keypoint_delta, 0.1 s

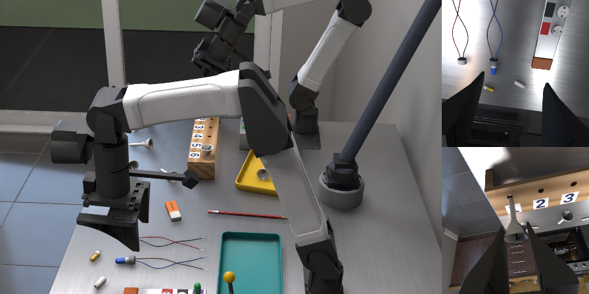R -11 745 1494, -49 87 1, -5 -1 -100, 29. L -137 734 909, -3 100 4, -11 3 -99, 75. Camera 851, 1 52 85, 100 -1 0

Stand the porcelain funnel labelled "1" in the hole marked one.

R500500502500500495500500504
